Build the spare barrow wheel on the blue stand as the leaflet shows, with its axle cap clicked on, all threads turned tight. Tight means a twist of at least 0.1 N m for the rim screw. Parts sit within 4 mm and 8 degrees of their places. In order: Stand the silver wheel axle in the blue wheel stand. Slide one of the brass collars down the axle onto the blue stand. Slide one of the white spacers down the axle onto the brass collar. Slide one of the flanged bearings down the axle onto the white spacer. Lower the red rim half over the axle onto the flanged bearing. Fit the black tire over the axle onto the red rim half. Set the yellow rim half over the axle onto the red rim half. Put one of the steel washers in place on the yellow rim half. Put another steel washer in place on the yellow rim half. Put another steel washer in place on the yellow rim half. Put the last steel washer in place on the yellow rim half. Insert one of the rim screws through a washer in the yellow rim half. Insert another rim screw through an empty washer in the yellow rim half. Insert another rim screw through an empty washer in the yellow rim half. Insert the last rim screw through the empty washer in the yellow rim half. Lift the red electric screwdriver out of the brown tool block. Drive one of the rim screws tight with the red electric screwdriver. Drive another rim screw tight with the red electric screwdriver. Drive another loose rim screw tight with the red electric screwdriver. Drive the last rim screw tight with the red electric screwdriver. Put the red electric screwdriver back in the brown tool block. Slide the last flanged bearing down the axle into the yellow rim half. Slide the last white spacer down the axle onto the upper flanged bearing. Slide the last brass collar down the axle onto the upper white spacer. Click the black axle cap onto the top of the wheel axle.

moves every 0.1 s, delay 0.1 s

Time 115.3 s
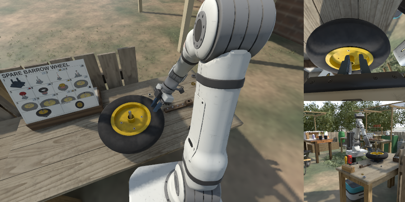C549 R506644359455587482537500407024e533523307 E493549

R564514502503500490500
R563517502503500490500
R563519501503500490500
R562520502503500490500
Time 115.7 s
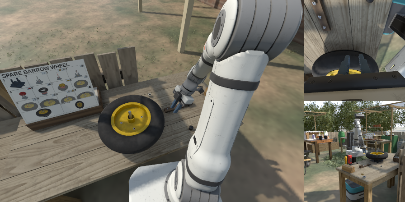C549 R533649360467593487537500407024e542523308 E493549

R562521502503500491500
R562522502504500491500
R562524502504501490500
R561524502503501490500
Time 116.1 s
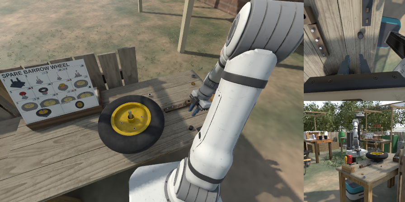C549 R560658361479597492537500407024e551527312 E493549

R560526502503500490500
R559528502503500491500
R554530502503500492500
R546531502503500493500
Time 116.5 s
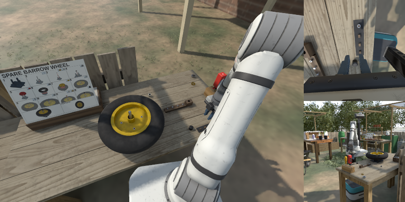C549 R586669362492600497536500407024e564533318 E493549

R533529501502500494500
R519524501501500496500
R509515501
R503506500
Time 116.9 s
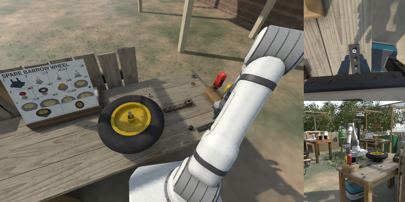C549 R601680363499600500535500406024e573541323 E493549

hold
hold
hold
R500509501
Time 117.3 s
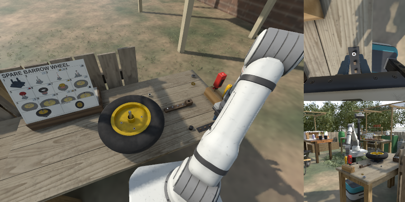C549 R602682363500600500535500406024e574542324 E493549

R499516501
R500517501
R500512500
R500507500
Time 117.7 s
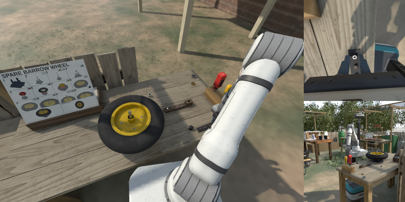C549 R602688363500600500535500406024e576546327 E493549

hold
R500500500
R500499500501500499485
hold
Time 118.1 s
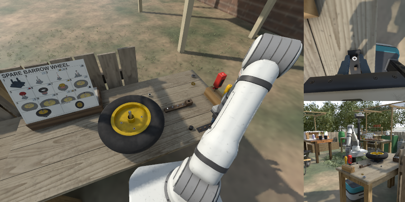C549 R602689363500600500535500406024e577547328 E493549

R500500500500500500500
hold
hold
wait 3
R499495499
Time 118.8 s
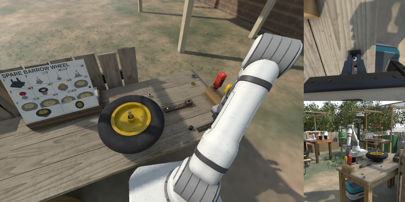C549 R602689363500600500535500406011e577547328 E493549

R498489499500499500500
R491480500500498500500
R481474501500497500500
R467469502500495500500
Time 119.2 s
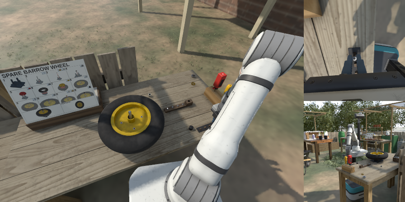C549 R600684363500600500537500407011e574543326 E493549

R455469502500493500500
R448471502500491500500
R445473502500491501500
R444475503500491501500
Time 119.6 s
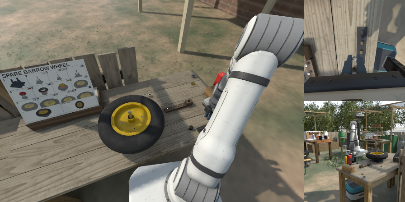C549 R582671364501600501546500411011e560533319 E493549

R443476503499491500500
R442478503499490500500
R442479503500490501500
R442479503500491501500
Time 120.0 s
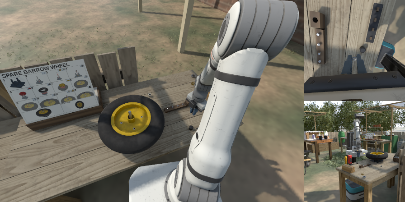C549 R558661365501600500558499419011e544526312 E493549

R442479503500491501500
R442480503500490501500
R441481503500490501500
R440482503500490501500
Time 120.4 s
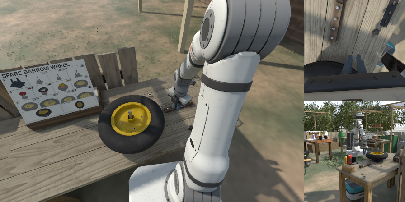C549 R533652366501600500569499428011e533522304 E493549

R440484504500490501500
R440486504500490501500
R439488504500490501500
R438492504500490501500
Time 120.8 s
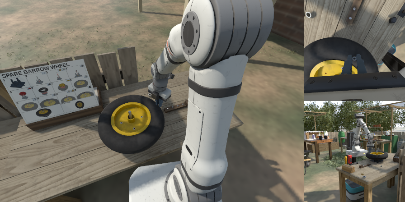C549 R507645367501600501579500439011e525521301 E493549

R438497504500490501500
R440507504500490501500
R443517504500491501500
R456528503500493501500
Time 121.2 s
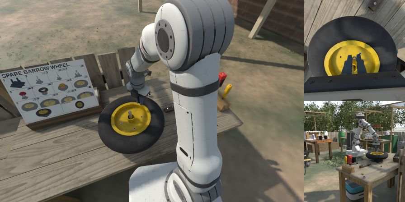C549 R480643368501600501588500452011e514524305 E493549

R470535503500495500500
R484531502
R493521501500499501500
R498510500
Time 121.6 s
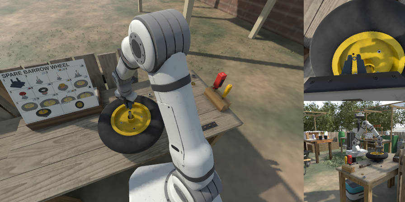C549 R467656368501600500591499459011e503531313 E493549

hold
hold
hold
R500502498
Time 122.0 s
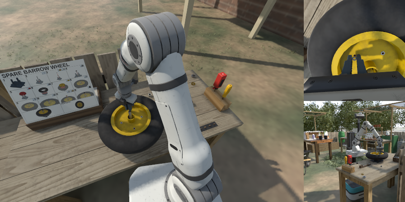C549 R466659368500600501591500459011e502532315 E493549

R499505496
R499509497
R499510499
R499509500
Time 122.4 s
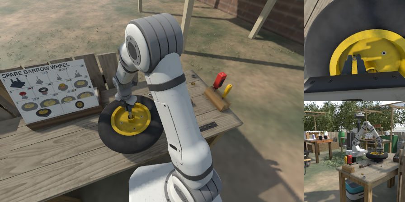C549 R466662367500600501591500459011e502533315 E493549

R500506499
R500503499
hold
hold
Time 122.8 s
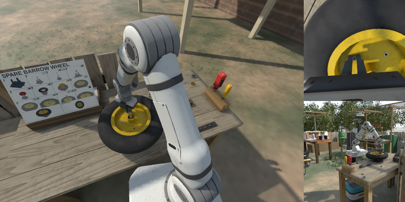C549 R465664367500600501591500459011e500534317 E493549

hold
R500500500500500500509
hold
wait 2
R501495500
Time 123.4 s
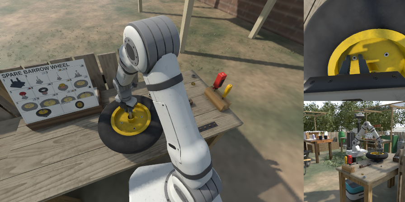C549 R465664367500600501591500459020e500534317 E493549

R501488500
R505479502500499500503
R512469504500498500500
R525465509500496500500
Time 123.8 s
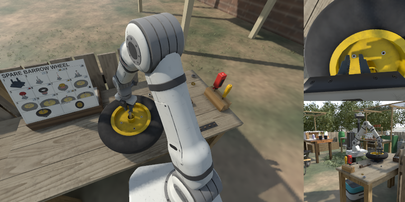C549 R466659368500600501591500459023e503532314 E493549

R542469514500493500500
R554478519499492500500
R560486522499491499500
R561493522500490499500
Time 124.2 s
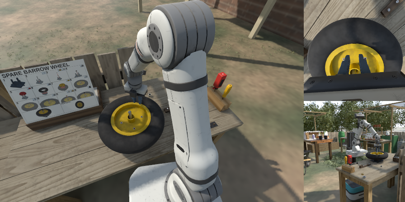C549 R483646374499600500595501468023e514526310 E493549

R561497522500490499500
R561505522500490499500
R558516521500491500500
R549531518500492500500
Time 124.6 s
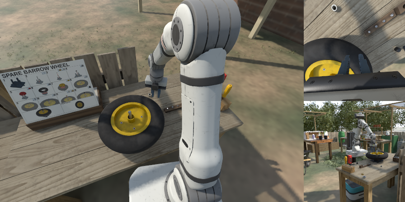C549 R509645384500600500598500483023e524526313 E493549

R537547514500494499500
R524556510500496499500
R513556506
R506546502
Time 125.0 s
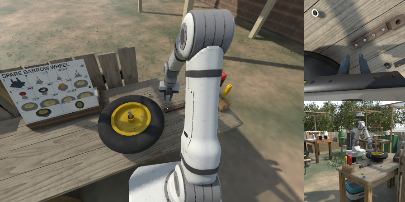C549 R526663390499600499600500492023e530534327 E493549

R502532500
R501518500
R500507500500499500500
R500501500
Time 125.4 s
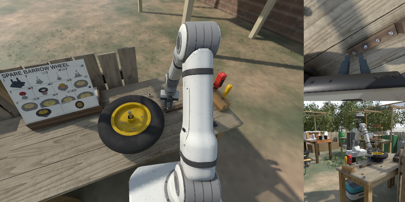C549 R528678390500600499600500492023e530542337 E493549

hold
hold
R500506501
R499511501501501500500
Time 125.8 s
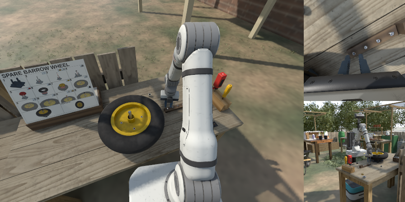C549 R528679390500600500600500493023e530543337 E493549

R499513501
R500512500
R500510501
R500508500
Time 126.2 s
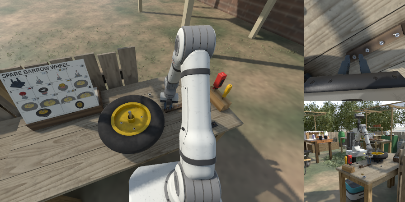C549 R527684391500600500600500492023e530546340 E493549

R500505500
hold
hold
R500499500500500500485
hold
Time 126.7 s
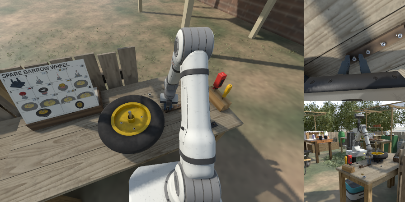C549 R527686391500600500600500492023e530547342 E493549

hold
hold
hold
hold
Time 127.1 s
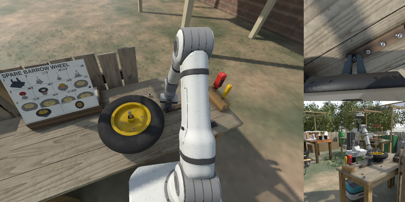C549 R527686391500600500600500492010e530547342 E493549

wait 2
R500491499
R500482499
R499473499
R498466498
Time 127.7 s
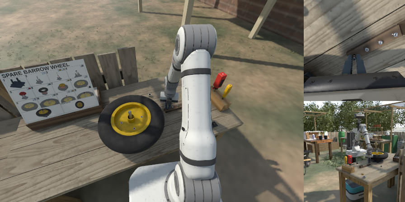C549 R527681391500600500600500492010e530545340 E493549

R494456496500501499500
R490448493
R482446489500502500500
R476449485500504500500
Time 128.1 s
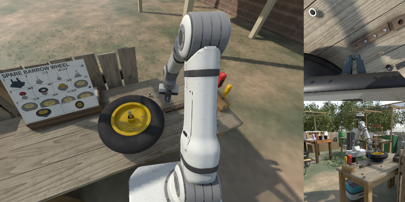C549 R524661389501600501600500491010e529534327 E493549

R468455481499505500500
R462461478499505500500
R456469475500506501500
R453476472500507501500
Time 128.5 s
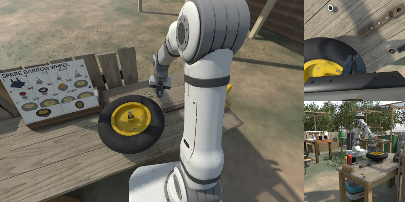C549 R509642380501600501599499483010e525525310 E493549

R451483471500507500500
R449488471500507500500
R448491471499507501500
R448493470499508501500
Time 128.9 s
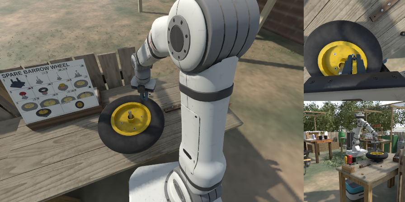C549 R487634367501600501596499473010e520521299 E493549

R448497470500508501500
R448504471500507501500
R454518475500506501500
R462533480499505501500
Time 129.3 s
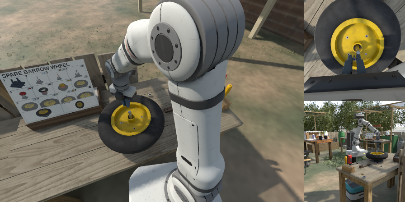C549 R465634354501600501593500462010e514521294 E493549

R477543488499503500500
R491544495
R498534499
R500522500500500501500
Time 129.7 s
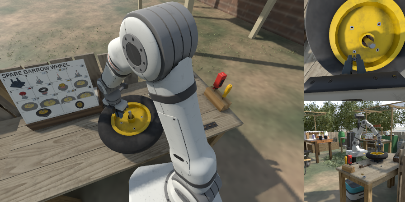C549 R457652349501600500591499459010e503526300 E493549

R500511500
hold
hold
hold
R500501500
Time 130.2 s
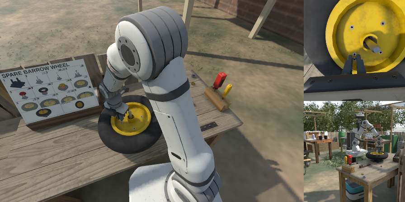C549 R457656349501600500591500459010e501528303 E493549

R499502499
R499503498
R499504498
R500504498
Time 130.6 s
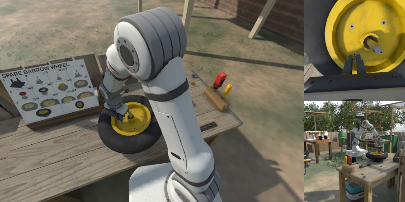C549 R457657349500600500591500459010e500528304 E493549

R500504499
R500504499
R500505500
R500505500
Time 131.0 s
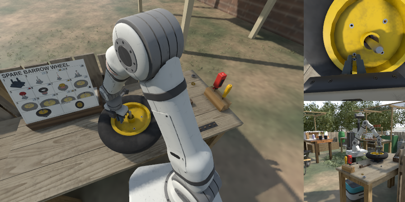C549 R457659348501600500591500459010e499529304 E493549

R500505500
R500504500
R500503499
hold
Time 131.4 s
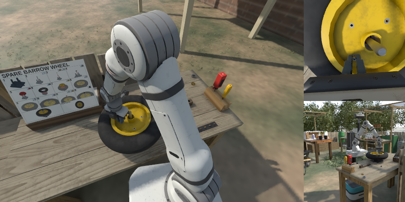C549 R457661348500600500591500459010e498529305 E493549

R500501499
R500502500
R500504500
R500504500
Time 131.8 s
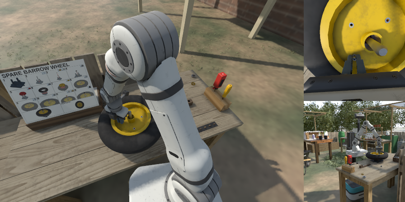C549 R457662348501600500591500459010e498530306 E493549

R500504500
R500504500
R500502500
R500500500
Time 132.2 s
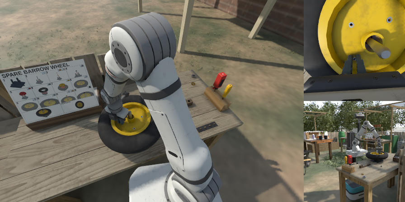C549 R457663348501600500591500459010e497531307 E493549

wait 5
R500500500500500500510
hold
hold
hold
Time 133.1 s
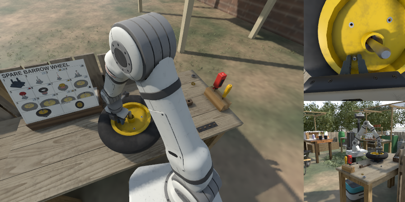C549 R457663348500600500591500459020e497531307 E493549

R501499500
R501493500
R500485500500500500503
R500474500
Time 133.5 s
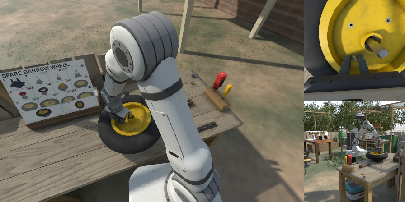C549 R457661348500600500591500459023e497530306 E493549

R501464500
R506454503
R513448507
R528457515
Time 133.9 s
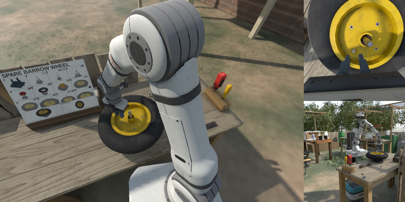C549 R459644349500600500591500459023e505524299 E493549

R542474523
R550491528
R553502530
R554509530
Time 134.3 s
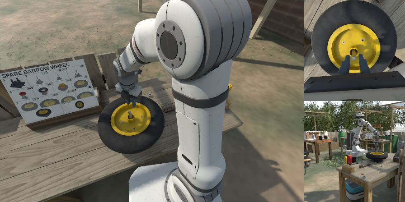C549 R477635360500600500591500459023e516520295 E493549

R553512530
R553515530
R553516530
R552518530
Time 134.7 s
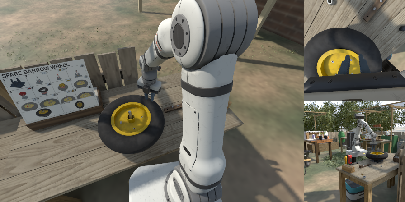C549 R500640373500600500591500459023e522522302 E493549

R551521530
R549527528
R547533527
R542540524
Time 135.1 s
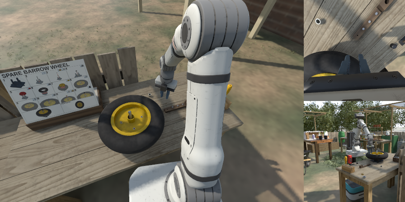C549 R521650385500600500591500459023e528527314 E493549

R536546521500500500500
R526549516
R517548510
R508538505
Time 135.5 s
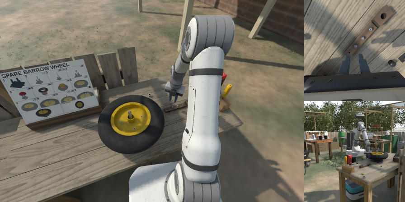C549 R535669393499600499591500459023e534537331 E493549

R503526502
R501513500
R500504500
hold
